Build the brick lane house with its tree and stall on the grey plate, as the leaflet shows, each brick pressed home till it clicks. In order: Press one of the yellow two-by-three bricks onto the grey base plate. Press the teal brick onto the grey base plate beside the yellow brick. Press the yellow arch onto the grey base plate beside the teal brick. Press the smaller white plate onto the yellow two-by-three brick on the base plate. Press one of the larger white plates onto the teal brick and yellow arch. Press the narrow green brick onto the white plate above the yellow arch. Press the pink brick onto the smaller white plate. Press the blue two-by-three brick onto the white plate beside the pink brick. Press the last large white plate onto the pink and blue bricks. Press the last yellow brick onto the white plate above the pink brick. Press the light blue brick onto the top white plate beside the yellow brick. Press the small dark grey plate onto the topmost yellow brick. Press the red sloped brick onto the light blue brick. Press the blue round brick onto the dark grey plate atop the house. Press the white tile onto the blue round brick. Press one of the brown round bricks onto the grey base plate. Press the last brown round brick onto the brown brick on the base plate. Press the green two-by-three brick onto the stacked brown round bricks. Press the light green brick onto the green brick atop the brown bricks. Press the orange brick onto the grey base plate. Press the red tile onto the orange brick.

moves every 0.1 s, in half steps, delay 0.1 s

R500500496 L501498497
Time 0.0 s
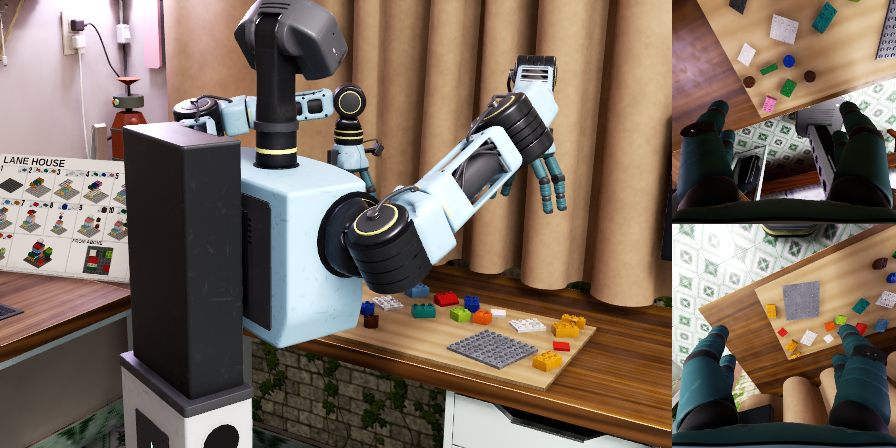C516 R593595632500600500439500580112t519434631i519566631m481566631r481434631e570554560 L514615689500600500560500420112t519566631i519434631m481434631r481566631e438572679

L499488498
L497470502
L495446508
R498498497 L494424513
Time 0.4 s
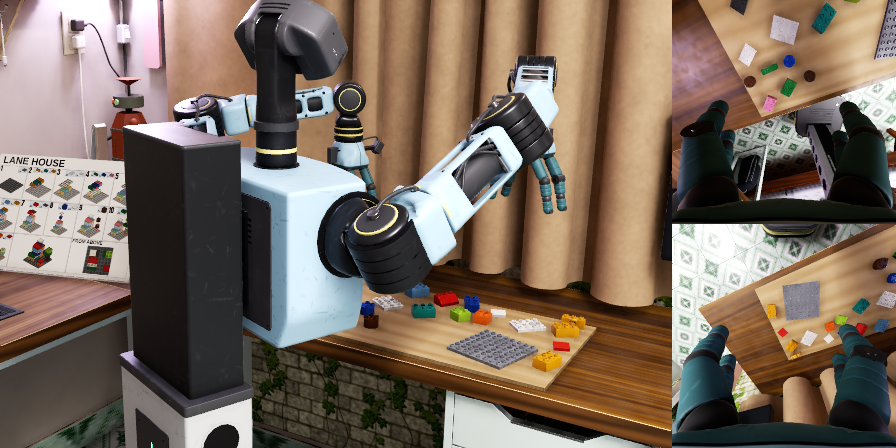C516 R593595632500600500440500580112t519434631i519566631m481566631r481434631e570554560 L513610690500600500560500420112t519566631i519434631m481434631r481566631e439571679

L492408517
L493400519
L492406517
L492418514
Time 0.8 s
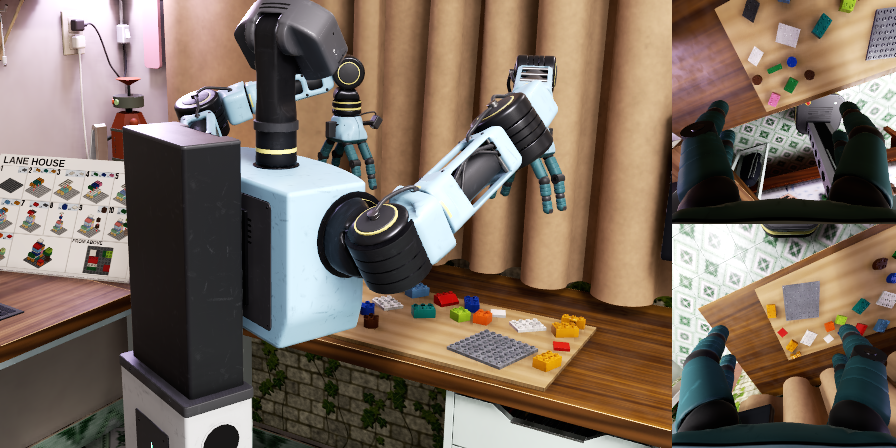C516 R593595632500600500440500580112t519434631i519566631m481566631r481434631e569554560 L512595693500600500560499420112t519566631i519434631m481434631r481566631e441567678

L495442508
L498466504
hold
hold
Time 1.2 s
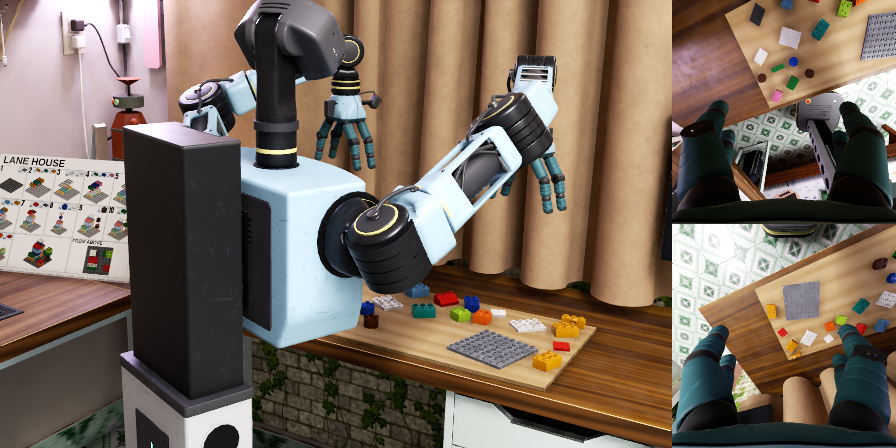C516 R593595632500600500440500580112t519434631i519566631m481566631r481434631e569554560 L512590694500600500560500420112t519566631i519434631m481434631r481566631e443565678

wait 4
L500498496
L498496494
hold
hold
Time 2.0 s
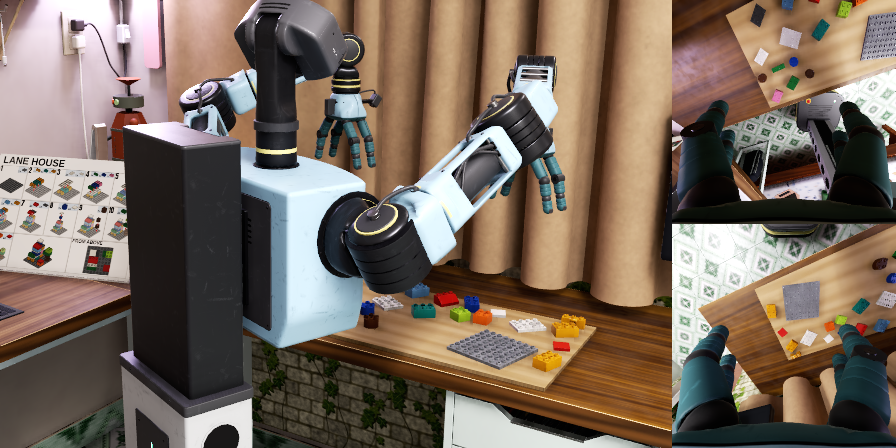C516 R593595632500600500440500580112t519434631i519566631m481566631r481434631e569554560 L512590694500600500560500420112t519566631i519434631m481434631r481566631e443564678

hold
hold
B501502504
B505507514
B511515528
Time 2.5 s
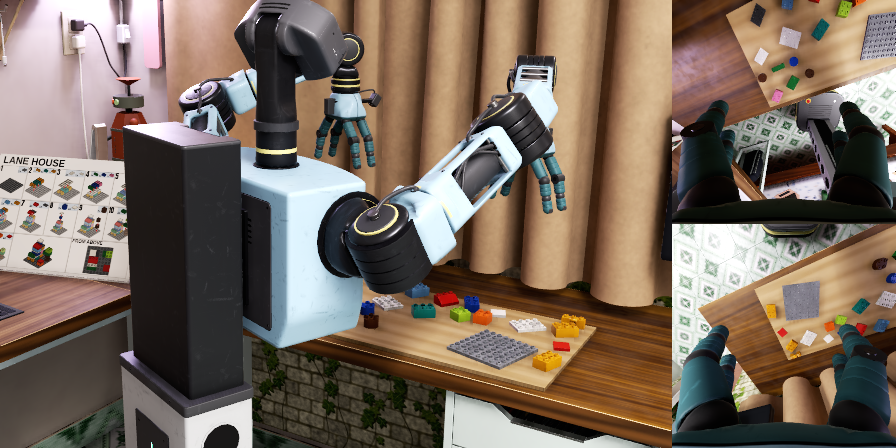C516 R592595634500600500438500579112t519434631i519566631m481566631r481434631e569554563 L510589695500600500561500421112t519566631i519434631m481434631r481566631e441564679

B516523541
B520529553
B523534563
B525539571
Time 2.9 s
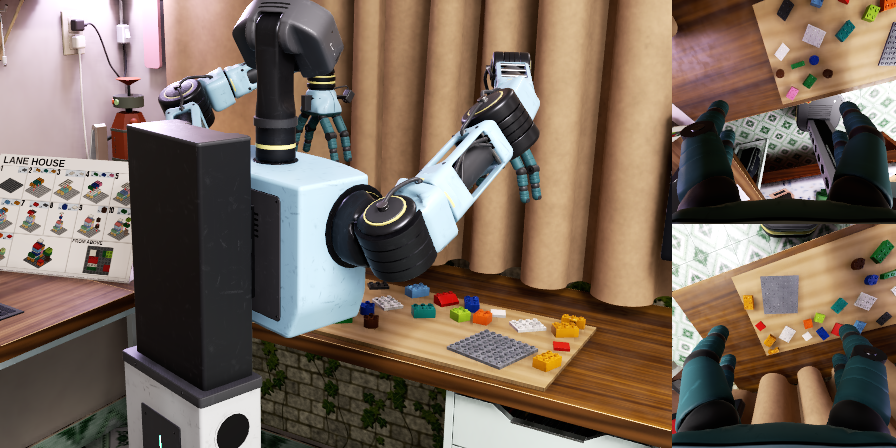C516 R581595660500600500429500571112t519434631i519566631m481566631r481434631e566554591 L492590710500600500571500429112t519566631i519434631m481434631r481566631e422564687

B526541575
B527542577
B526541576
B525540572
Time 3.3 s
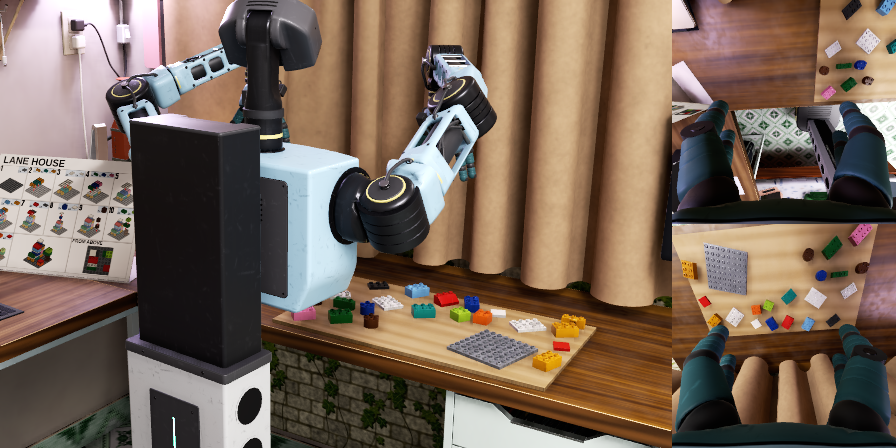C516 R549595706500600500414500551112t519434631i519566631m481566631r481434631e554554630 L450590733500600500586500449112t519566631i519434631m481434631r481566631e392564692

B523536565
B520530556
B516523544
B512517531
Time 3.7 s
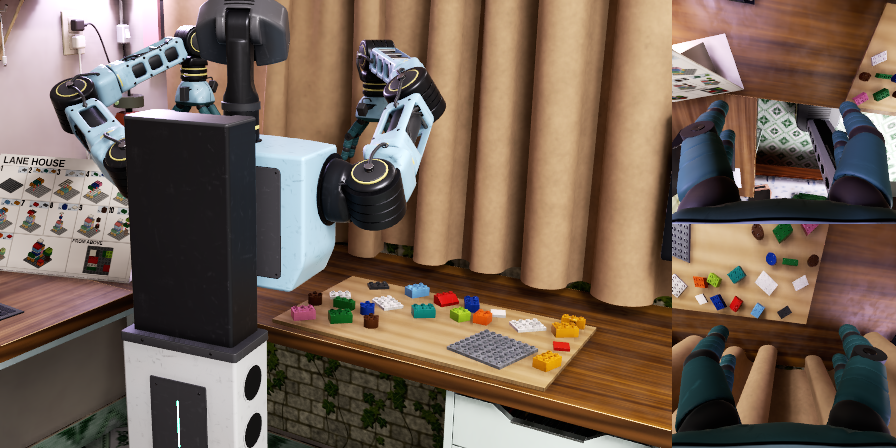C516 R523595731500600499407500537112t519434631i519566631m481566631r481434631e539554658 L421590742500600500593499463112t519566631i519434631m481434631r481566631e369564692

B507509517
hold
hold
hold
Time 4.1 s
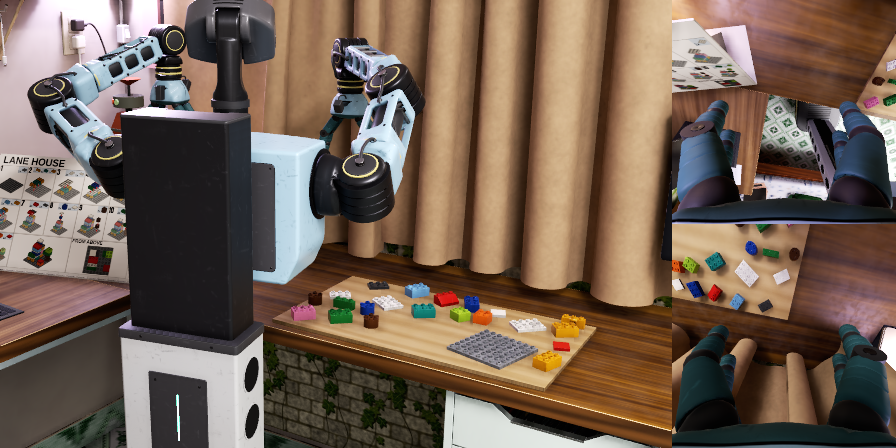C516 R516595736500600500406500533112t519434631i519566631m481566631r481434631e536554663 L413590743500600500594500467112t519566631i519434631m481434631r481566631e365564692

hold
hold
hold
hold
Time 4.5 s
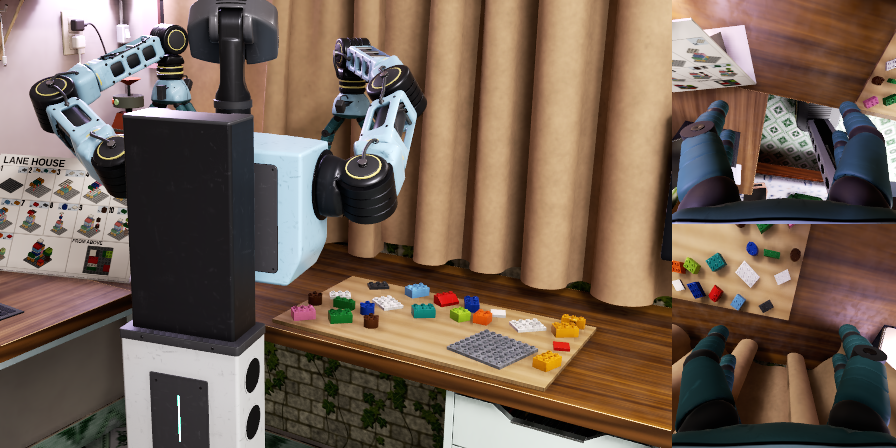C516 R516595736500600500406500533112t519434631i519566631m481566631r481434631e536554663 L414590743500600500594500467112t519566631i519434631m481434631r481566631e365564692

hold
hold
hold
L500500498
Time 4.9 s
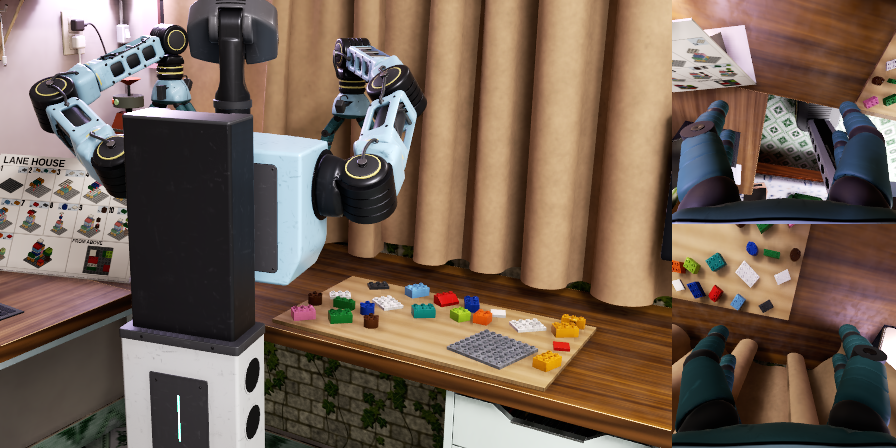C516 R516595736500600500406500533112t519434631i519566631m481566631r481434631e536554663 L414589743500600500594500467112t519566631i519434631m481434631r481566631e365564692

hold
hold
E498500
E485501
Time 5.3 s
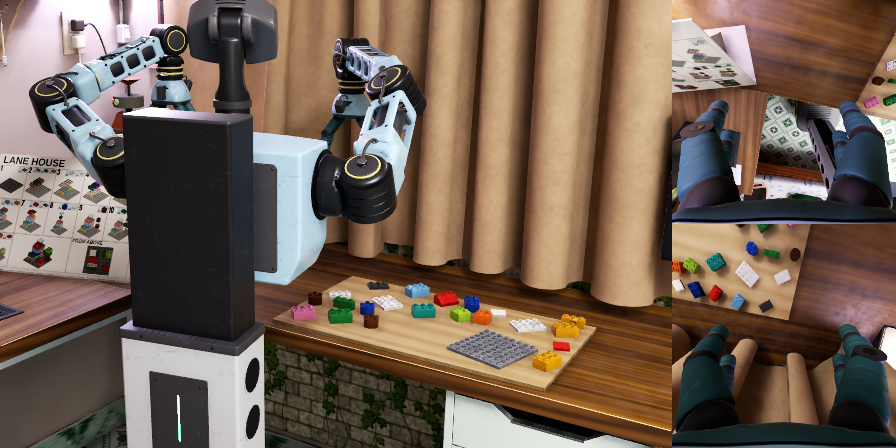C516 R516595736500600500406500533112t519434631i519566631m481566631r481434631e536554663 L414590743500600500594500467112t519566631i519434631m481434631r481566631e365564692

E460501
E427502
E394504
E368505
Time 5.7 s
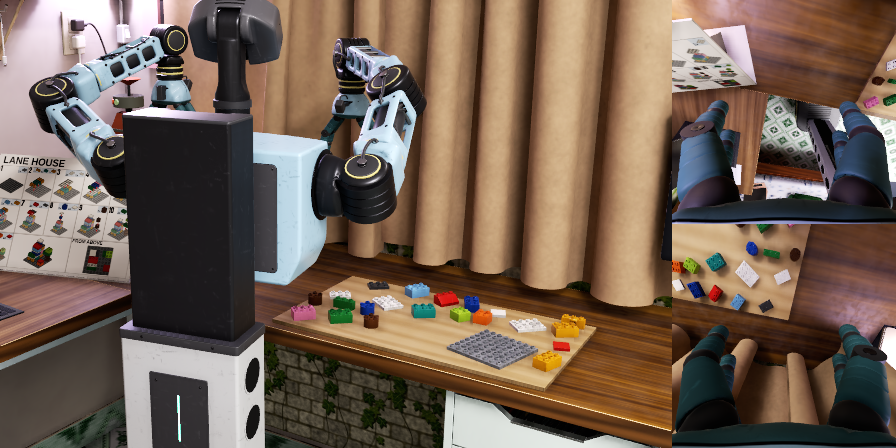C516 R516595736500600500406500533112t519434631i519566631m481566631r481434631e536554663 L414590743500600500594500467112t519566631i519434631m481434631r481566631e365564692

E351505
E345505
E350505
E366505
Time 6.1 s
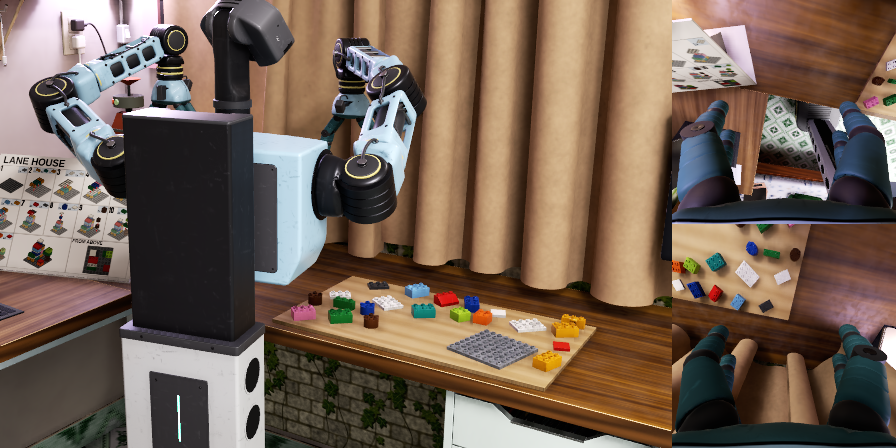C516 R516595736500600500406500533112t519434631i519566631m481566631r481434631e536554663 L414590743500600500594500467112t519566631i519434631m481434631r481566631e365564692

E392504
E425503
hold
hold
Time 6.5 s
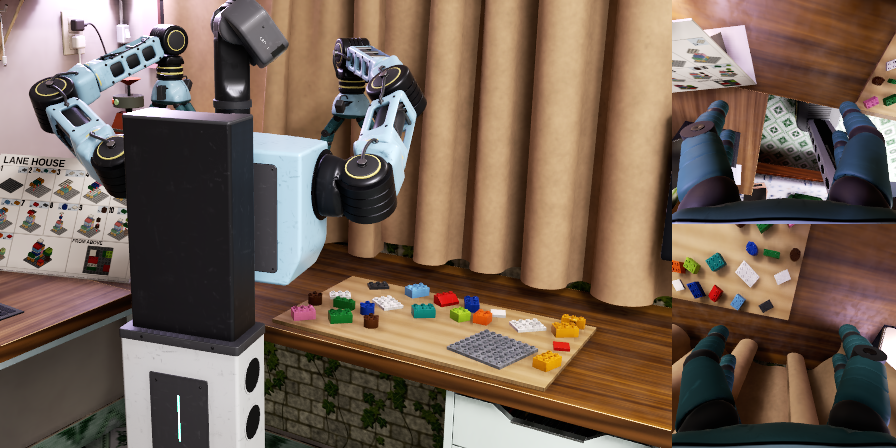C516 R516595736500600500406500533112t519434631i519566631m481566631r481434631e536554663 L414590743500600500594500467112t519566631i519434631m481434631r481566631e365564692

hold
hold
hold
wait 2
R512514489500496500500t500511500i500490500m500490500r500510500
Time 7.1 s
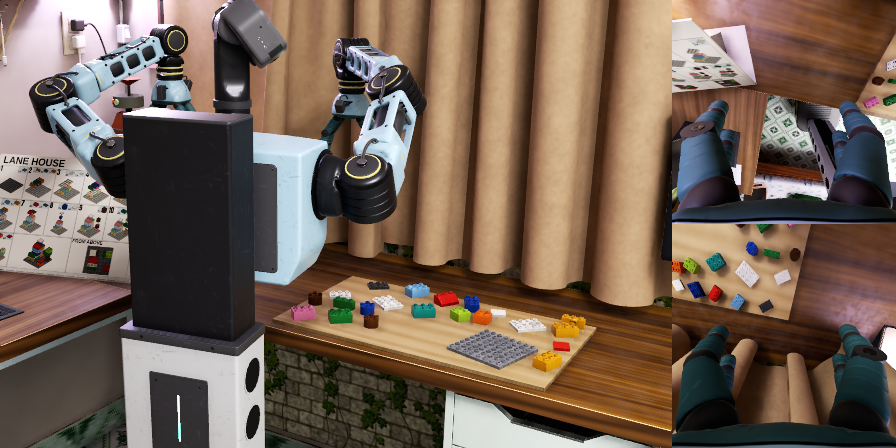C516 R516595736500600500406500533112t519435631i519565631m481565631r481435631e536554663 L414590743500600500594500467112t519566631i519434631m481434631r481566631e365564692

R524528482500488500500t500512500i500488500m500488500r500512500
R550542465500476500500t500511500i500489500m500489500r500511500
R578548451500462500500t500510499i500490499m500490499r500510499
R602550433500450500500t500511500i500489500m500489500r500511500
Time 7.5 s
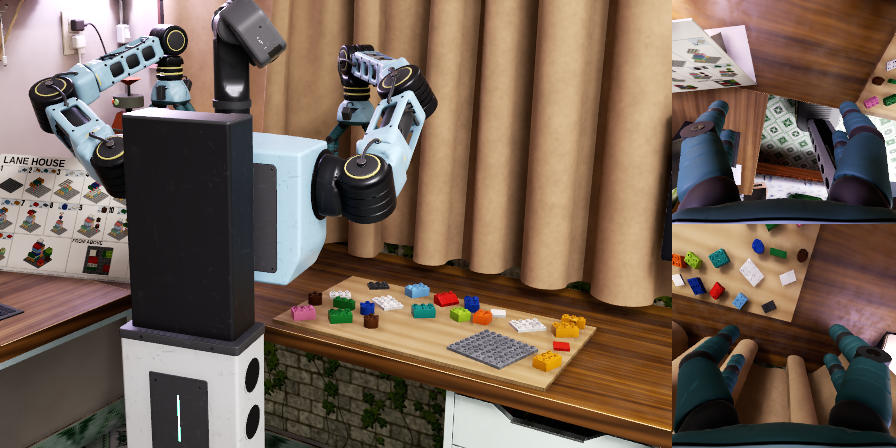C516 R524601731500600500402500520085t519450631i519551631m481551631r481449631e545553659 L414590743500600500594500467112t519566631i519434631m481434631r481566631e365564692

R618550423499440502500t500511500i500489500m500489500r500511500
R626548415499436502500t500512500i500488500m500488500r500511500
R631548414498432501500t500512500i500489500m500489500r500511500
R633546413498432499500t500512500i500489500m500489500r500511500
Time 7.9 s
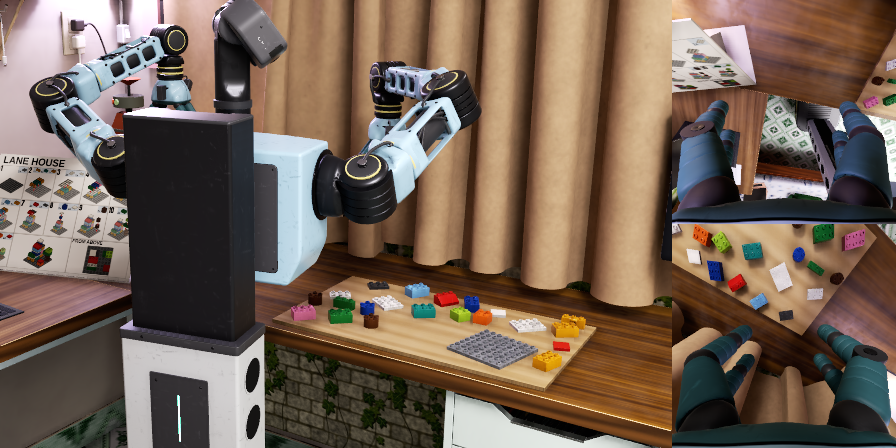C516 R541608721500600501400500490060t519463631i519540631m481540631r481460631e564556647 L414590743500600500594500467112t519566631i519434631m481434631r481566631e365564692

R635546414498432499500t500505500i500488500m500488500r500511500
R635544414498432499500t500505500i500495500m500495500r500505500e576536408
R635544414498432499500i500495500m500495500r500505500e566538407
R635544414498432499500t500504499i500495499m500495499r500505499e557540409
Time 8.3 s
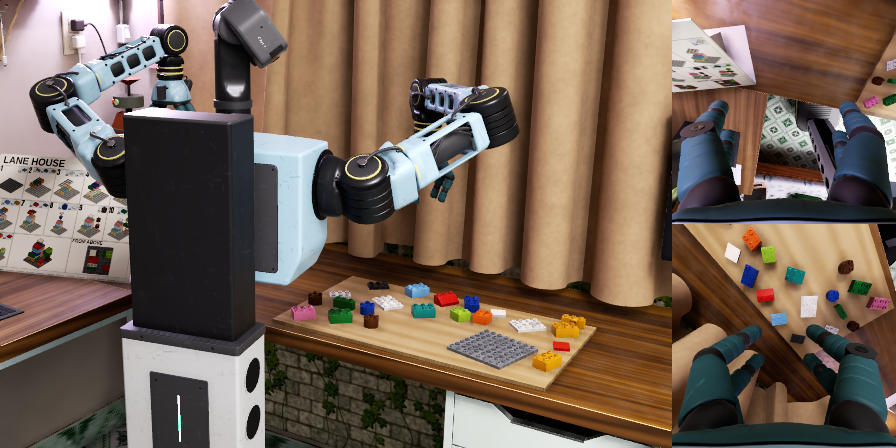C516 R562615708500600501411500455044t519471631i519531632m481531632r481469631e578561632 L414590743500600500594500467112t519566631i519434631m481434631r481566631e365565692

R635546414498432499500t500509498i500486497m500486497r500514497e548542410
R635548416498432499500t500503499i500496499m500496499r500504499
R635550416499432498500t500498500i500502500m500502500r500499500
R635552416499432498500t500496501r500495501
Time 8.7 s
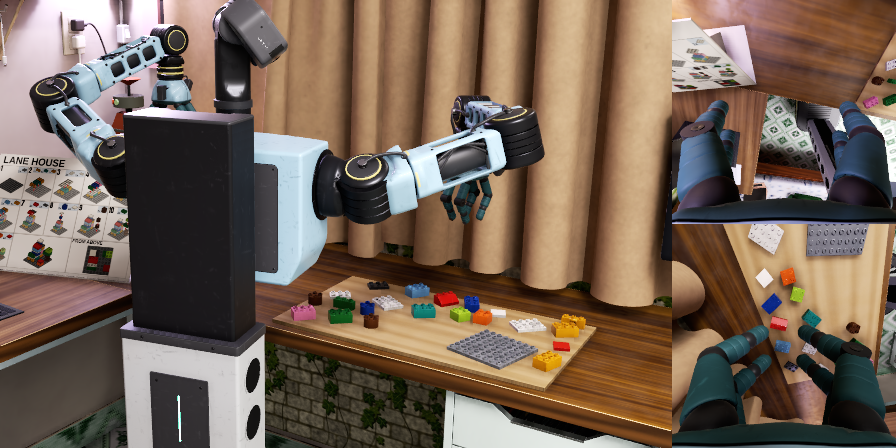C516 R583623695499600500433500426032t519475630i519524630m481524630r481476630e585568618 L414590743500600500594500467112t519566631i519434631m481434631r481566631e365564692

R635554416501432498500i500504501m500504501
R633558415499434498500
R630562416499434498500
R628568418499436498500
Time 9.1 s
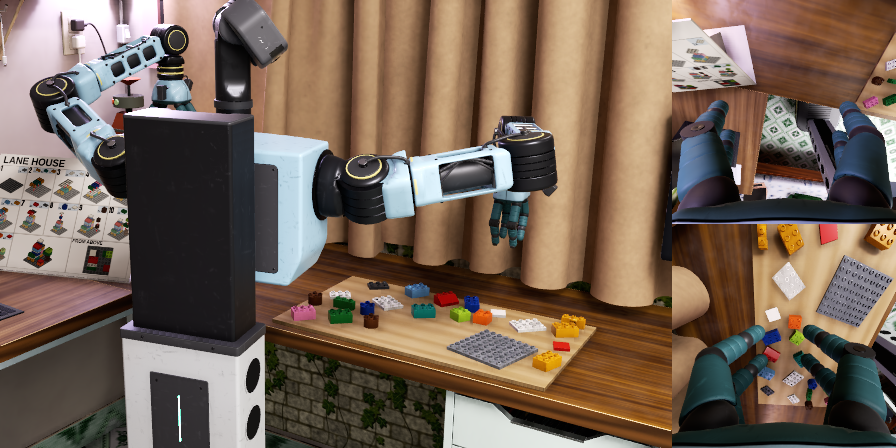C516 R603632682499600500464500407039t519473631i519528631m481528631r481473631e588576607 L414589743500600500594500467112t519566631i519434631m481434631r481566631e365564692

R623576420498438499500
R612582428499444498500
R596586437501452498500
R573586451501464498500
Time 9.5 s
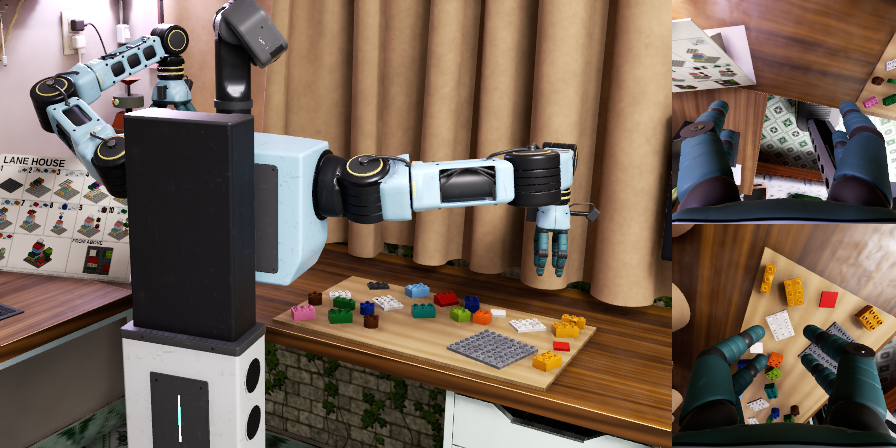C516 R621644671499600500495500400039t519473631i519528631m481528631r481473631e589581602 L414589743500600500594500467112t519566631i519434631m481434631r481566631e365564692

R552582466501476498500
R529572480
R516558490
R506536495501498498500
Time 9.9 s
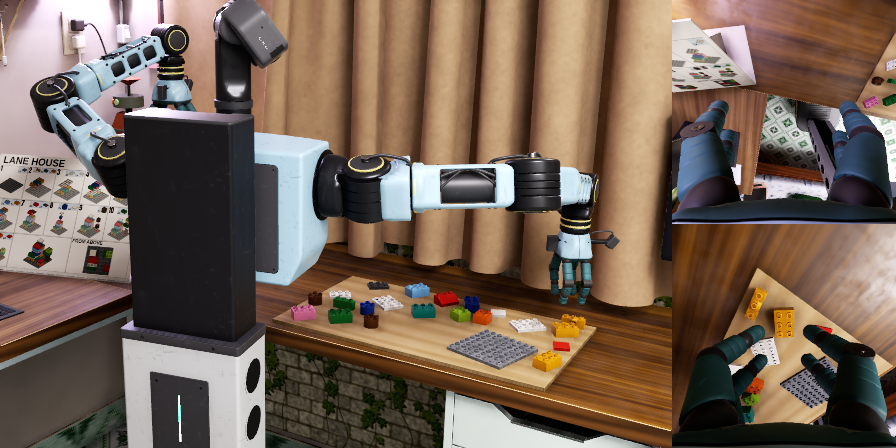C516 R628657667499600500505500400039t519473631i519528631m481528631r481473631e589583604 L414589743500600500594500467112t519566631i519434631m481434631r481566631e365564692

R501518498
hold
hold
hold
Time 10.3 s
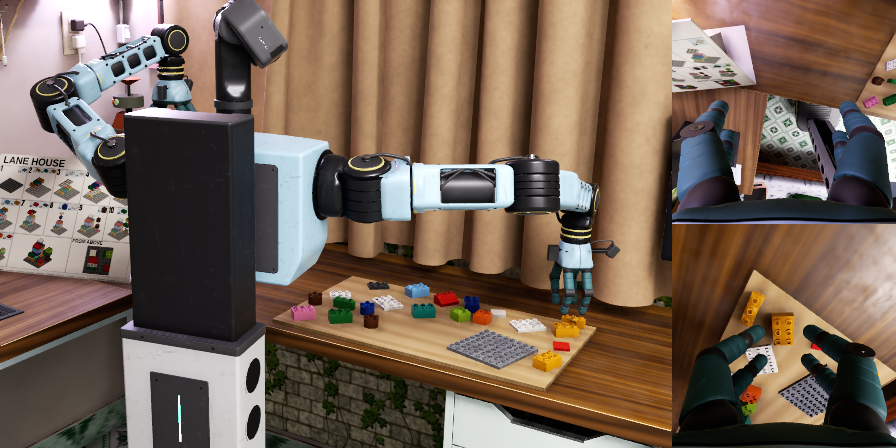C516 R628659667500600500506500400039t519473631i519528631m481528631r481473631e589584604 L414589743500600500594500467112t519566631i519434631m481434631r481566631e365564692

hold
hold
hold
R499496498
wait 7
R494500500501498498500
R493504502
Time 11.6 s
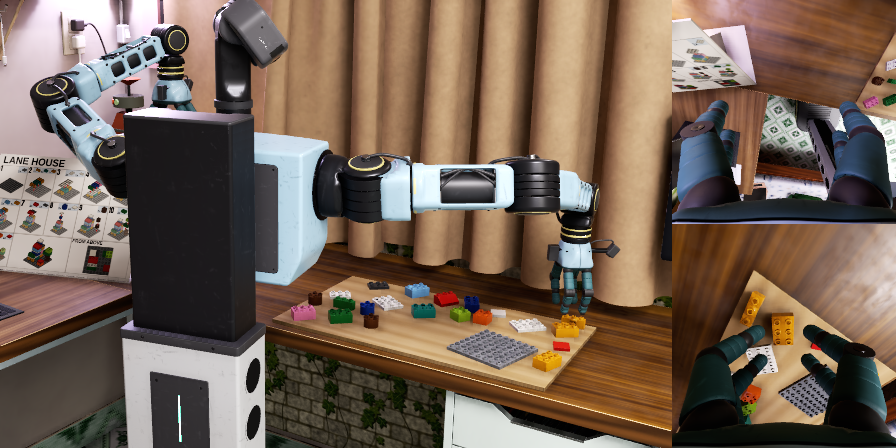C516 R628659667500600500506500400039t519473631i519528631m481528631r481473631e589584604 L414589743500600500594500467112t519566631i519434631m481434631r481566631e365564692

R493518502
R494532500
R496546499
R499552498
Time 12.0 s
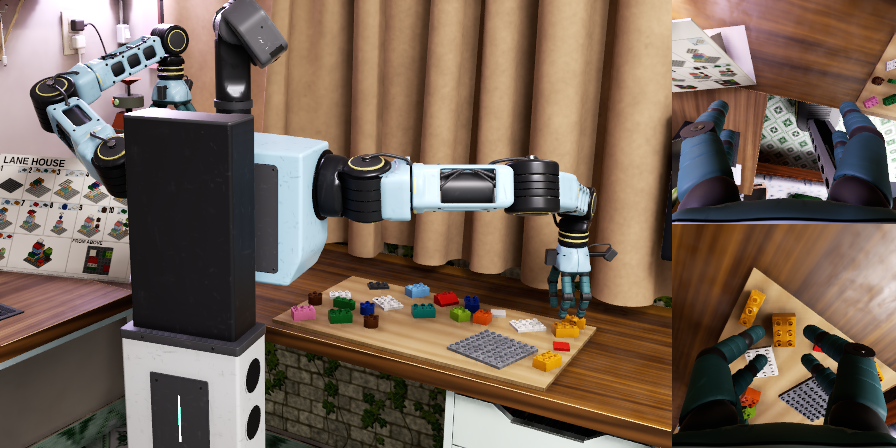C516 R627663667500600500506500400039t519473631i519528631m481528631r481473631e589585605 L414589743500600500594500467112t519566631i519434631m481434631r481566631e365564692

R499546498
R499538498
R498526499
R498516499
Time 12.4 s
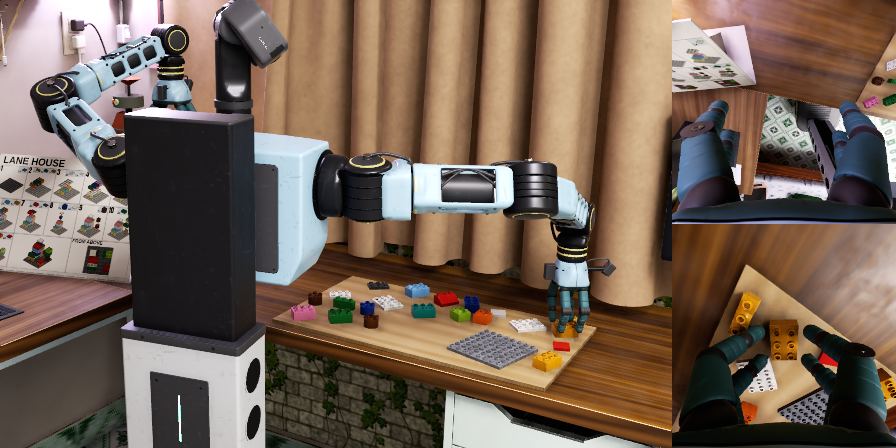C516 R627670667500600500506500400039t519473631i519528631m481528631r481473631e589586607 L414589743500600500594500467112t519566631i519434631m481434631r481566631e365564692

hold
hold
R499500498
hold
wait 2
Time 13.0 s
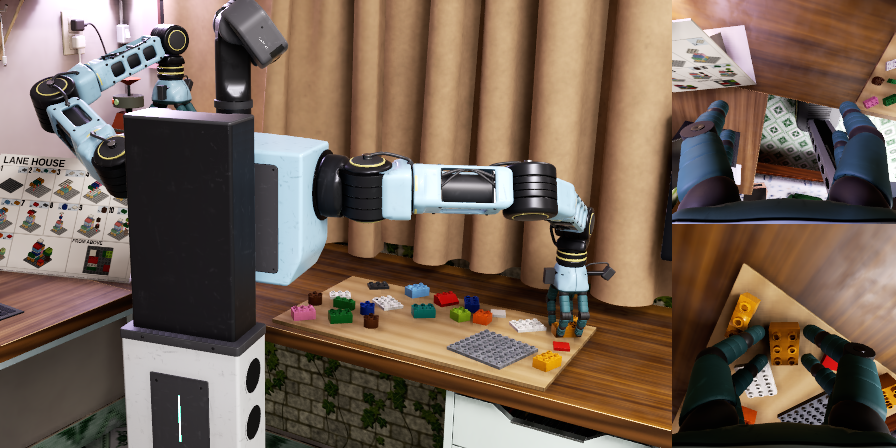C516 R627671667500600500506500400039t519473631i519528631m481528631r481473631e589587607 L414589743500600500594500467112t519566631i519434631m481434631r481566631e365564692

Rt500505500i500495500m500495500r500504500
hold
Rt500505500i500495500m500495500r500504500
Rt500505500i500495500m500495500r500504500
Rt500499500i500495500m500495500r500504500
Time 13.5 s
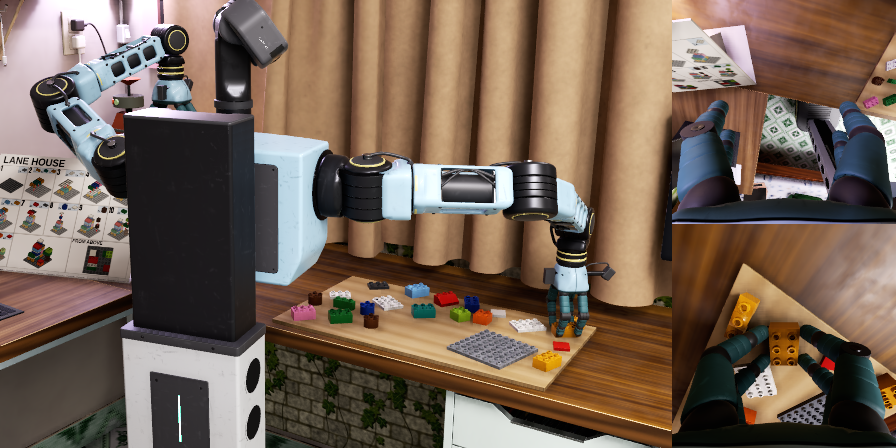C516 R627671667500600500506500400029t519478631i519523631m481523631r481477631e589587607 L414589743500600500594500467112t519566631i519434631m481434631r481566631e365564692

Rt500499500i500500499m500499500r500501500
Rt500509497i500486495m500487495r500513496
Rt500520493i500474489m500474489r500526489
R498496499t500526489i500465482m500465481r500536482
